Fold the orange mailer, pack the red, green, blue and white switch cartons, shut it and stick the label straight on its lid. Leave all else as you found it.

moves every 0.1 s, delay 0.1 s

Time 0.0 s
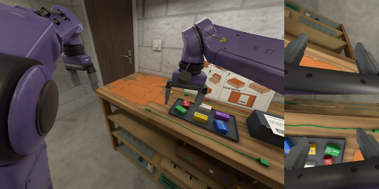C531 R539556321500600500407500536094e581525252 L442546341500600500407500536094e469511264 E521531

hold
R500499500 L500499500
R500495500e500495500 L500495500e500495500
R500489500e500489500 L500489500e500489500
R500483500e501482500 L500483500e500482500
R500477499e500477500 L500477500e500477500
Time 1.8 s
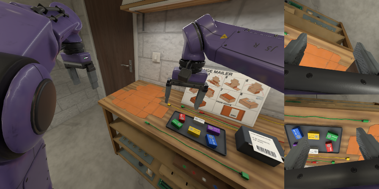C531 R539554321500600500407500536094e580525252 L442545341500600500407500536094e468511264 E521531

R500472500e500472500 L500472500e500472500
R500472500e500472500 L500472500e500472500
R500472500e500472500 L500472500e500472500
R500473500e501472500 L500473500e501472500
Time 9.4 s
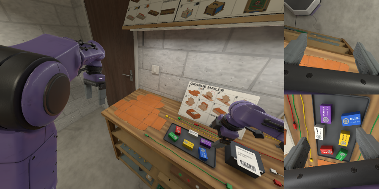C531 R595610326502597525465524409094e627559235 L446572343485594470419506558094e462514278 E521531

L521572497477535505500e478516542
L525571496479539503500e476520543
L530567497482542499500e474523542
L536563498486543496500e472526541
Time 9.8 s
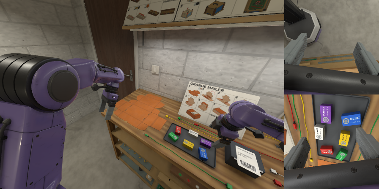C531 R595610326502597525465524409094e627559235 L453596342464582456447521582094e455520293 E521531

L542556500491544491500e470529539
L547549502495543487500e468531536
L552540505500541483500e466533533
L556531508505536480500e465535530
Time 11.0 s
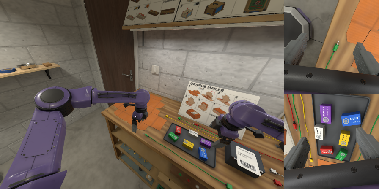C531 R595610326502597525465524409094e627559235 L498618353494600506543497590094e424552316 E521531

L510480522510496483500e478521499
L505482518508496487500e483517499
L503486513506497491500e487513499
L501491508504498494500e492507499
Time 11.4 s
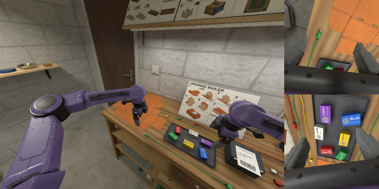C531 R595610326502597525465524409094e627559235 L502611360512598517537479591094e418558316 E521531

hold
hold
hold
L500500500
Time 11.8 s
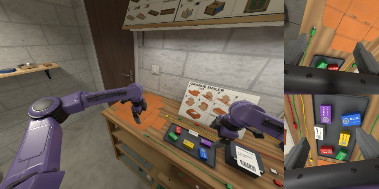C531 R595610326502597525465524409094e627559235 L502610362515597520535476590094e417559315 E521531

E488512
E463536
E436562
E421576
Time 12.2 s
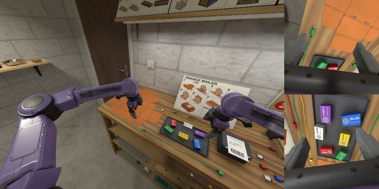C538 R582607337499597525476524406094e625556251 L485607362513597522524476594094e407556305 E514538

E429568
E454544
hold
hold
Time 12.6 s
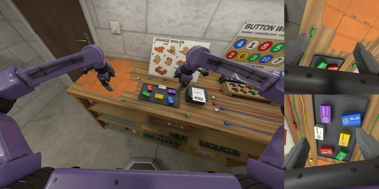C551 R553602356493597524500524403094e615551282 L453602356507597524500476597094e391551283 E500552

hold
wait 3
B500500501
B500500505
B500500513
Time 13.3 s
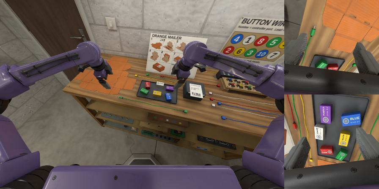C552 R552602357493597524501524403094e615551284 L452602356507597524499476597094e390551282 E500552

R500500500 B500500523
R499500500 B500500532
R498500500 L498500500 B500500539
B500500546
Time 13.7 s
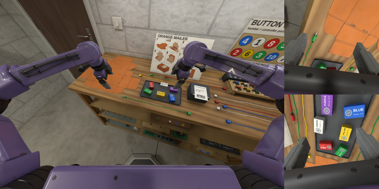C552 R552602357492597524501524403094e614551285 L452602356507597524499476597094e389551280 E500552

L499500499 B500500553
L499500499 B500500559
R499499500 B500500565
B500500570
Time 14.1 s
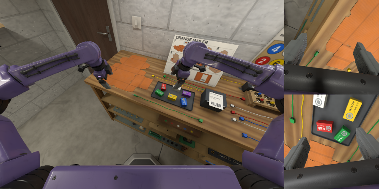C552 R552602357492597524501524403094e613551286 L452602356507597524499476597094e388551279 E500552

B500500575
R499500500 B500500578
B500500581
L499500499 B500500582
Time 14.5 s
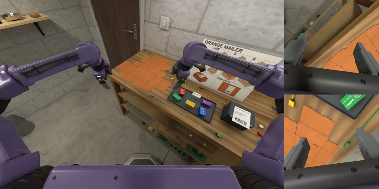C552 R552602357493597524501524403094e613551287 L452602356507597524499476597094e388551278 E500552

B500500583
B500500583
B500500583
B500500581
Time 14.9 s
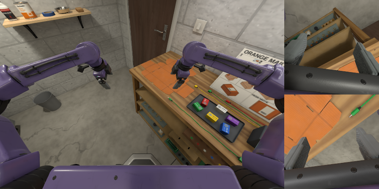C552 R552602357493597524501524403094e613551287 L452602356507597524499476597094e388551278 E500552

B500500578
B500500574
L501499500 B500500570
B500500564
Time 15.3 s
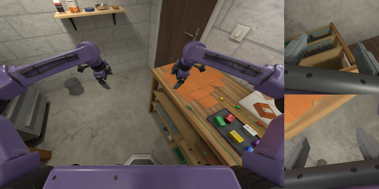C552 R552602357493597524501524403094e613551287 L452602356507597524499476597094e388551278 E500552

B500500559
B500500552
B500500545
R501499499 L501500500 B500500537
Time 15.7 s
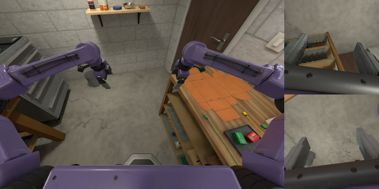C552 R552602357493597524501524403094e614551286 L452602356507597524499476597094e389551280 E500552

B500500530
R502500499 B500500522
L501500500 B500500513
R502500500 L502500500
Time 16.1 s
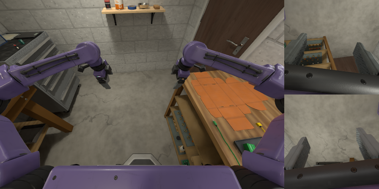C552 R552602357493597524501524403094e615551284 L452602356507597524499476597094e390551281 E500552

B505500501
B513500500
B523500499
B531500499
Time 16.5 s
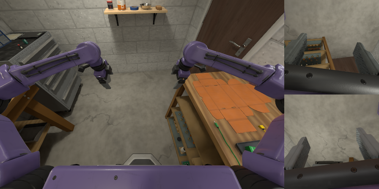C552 R552601357493597524501525403094e615551286 L452602356507597525499475597094e390551285 E500552

B539500500
B546500500
B553500500
B559500500
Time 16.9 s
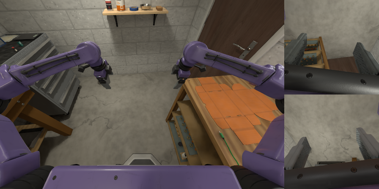C552 R552602357493597524501524403094e615551287 L452602356507597525499475597094e390551285 E500552

B563500500
B566500500
B569500500
B571500500
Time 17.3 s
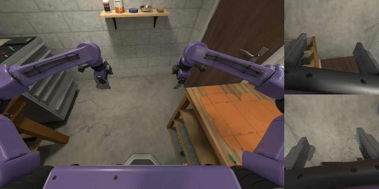C552 R552602357493597524501524403094e615551287 L452602356507597524499476597094e390551286 E500552

B570500500
B569500500
B567500500
B563500500
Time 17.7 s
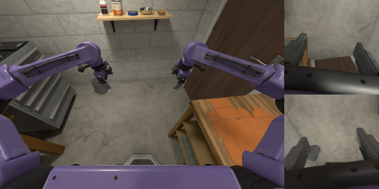C552 R552602357493597524501524403094e615551287 L452602356507597524499476597094e390551285 E500552

B558500500
B553500500
B547500500
B539500500
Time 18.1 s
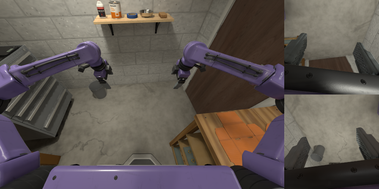C552 R552602357493597524501524403094e615551285 L452602356507597524499476597094e390551284 E500552

B531500500
B523500500
B514500500
hold
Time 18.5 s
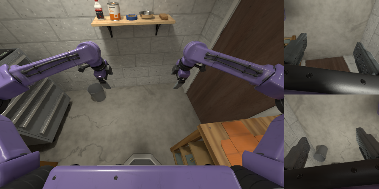C552 R552602356493597524501524403094e615551283 L452602356507597524499476597094e390551282 E500552

B500500496
B499500488
B500500479
R502501501 B500500471
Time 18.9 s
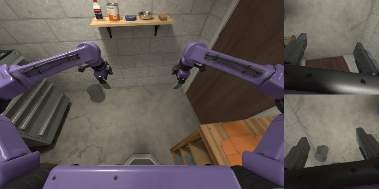C552 R552602357493597524501524403094e616551283 L452602356507597524499475597094e391551284 E500552

L502500502 B500500464
B500500457
R501499498 B500500450
B500500444
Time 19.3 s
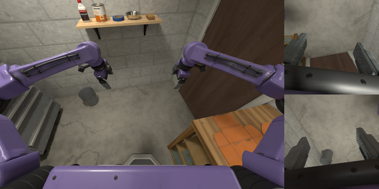C552 R552602357493597524501524403094e617551281 L452602356507597524499476597094e392551284 E500552

L501500500 B500500438
R501500500 B500500433
L501500500 B500500428
B500500425
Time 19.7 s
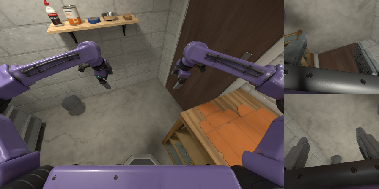C552 R553602356493597524501524403094e617551280 L453602356507597524499476597094e393551285 E500552

B500500421
L501500500 B500500419
B500500417
R501500499 B500500417
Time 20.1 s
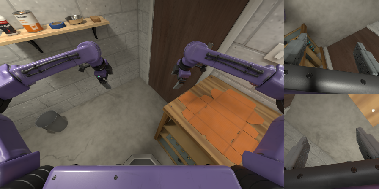C552 R553602356493597524501524403094e617551279 L453602356507597524499476597094e393551286 E500552

B500500416
B500500417
B500500418
B500500421
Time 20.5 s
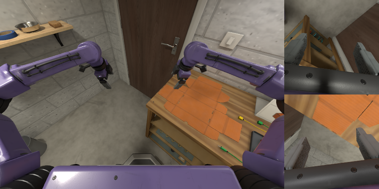C552 R553602356492597524501524403094e617551279 L453602356507597524499476597094e393551286 E500552

B500500424
R499500500 B500500428
B500500432
B500500437
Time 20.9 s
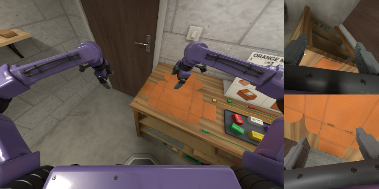C552 R553602356492597524501524403094e617551280 L453602356507597524499476597094e392551285 E500552

L499500499 B500500443
R499499500 B500500450
B500500457
B500500464
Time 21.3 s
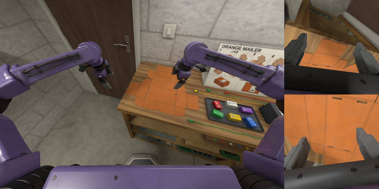C552 R553602356492597524501524403094e616551281 L453602356507597524499476597094e391551284 E500552

R499500500 L498499500 B500500471
R499500500 B500500479
B500500487
R498500500 L498500499 B500500494
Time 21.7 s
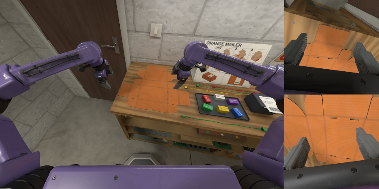C552 R552602357492597524501524403094e615551283 L452602356507597524499476597094e390551282 E500552

hold
hold
L500500500
hold
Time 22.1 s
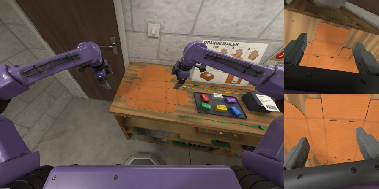C552 R552602357493597524501524403094e615551283 L452602356507597524499476597094e390551282 E500552

hold
R512513508500502499500 L508510513500502501500
R524525516500505498460 L515521525500503502460
R534537523500507497460 L522529536500504502460
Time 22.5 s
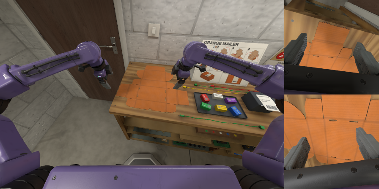C552 R554604358494597524500524403094e616552284 L453603358507597524500476597093e393551285 E500552

R538541526500508497460 L525532541500505502460
R538541526500508497460 L525533542501505502460e537516532
R537540525500508497460e499518506 L524532541501505502460e538520530
R537540524500508497474e498519507 L524532540501505502500
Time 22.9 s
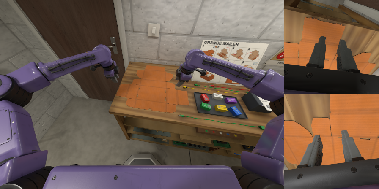C552 R565617366498597524492524403015e615557285 L460614370505597523506477597000e405556295 E500552

R536538523500507497500e497517507 L525532541501505502500
R527528517e497513506 L526533541501505503500
L525531539502505502500
R505505503501501499500 L518522527
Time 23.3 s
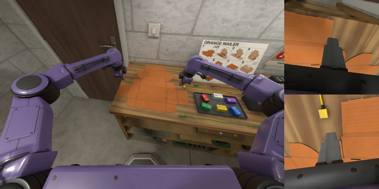C552 R576628373503597523486523404000e614562287 L469624384504597523512477597000e420563303 E500552

L509512515502502501500
hold
hold
hold
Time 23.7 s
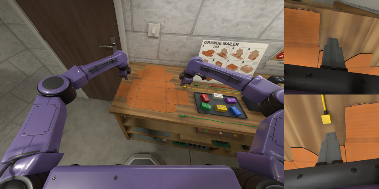C552 R577628373504597524486524404000e615562287 L472628389504597524515476596000e426566305 E500552

hold
R498512499 L501512499
R495523499 L500522498
R495528498 L500528497
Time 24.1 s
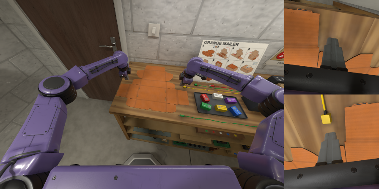C552 R576631373504597524485524404000e614563288 L472631389503597524515476596000e426567306 E500552

R495524497 L498524496
R489515489500499500500 L490515485500499500500
R482507481500497500500 L480507472500497500500e462496489
R476502479500496500500e504500497 L473502466500496500500e455493484
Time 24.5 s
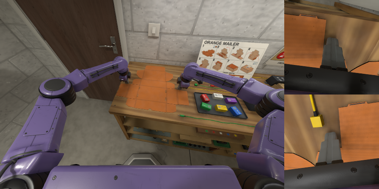C552 R573637371504597525486525404000e614564287 L470637385503597525514475596000e420568304 E500552

R472502480499495500500 L469502465499496500500
R472502484499495501500 L469502469499496499500
R472502487499495501500 L470502471499496500500
R473502487499495501500 L470502471499495500500
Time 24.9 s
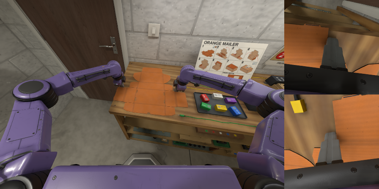C552 R565637365503597525491525404000e614563288 L460637375503597525509475596000e407565298 E500552

R471502487499495500500 L470502470499495500500
R470502486499495500500 L469502470499495500500
R470502487499496500500e493500506 L469502471499496500500
R471502487499496501500e493500506 L470502471499496500500
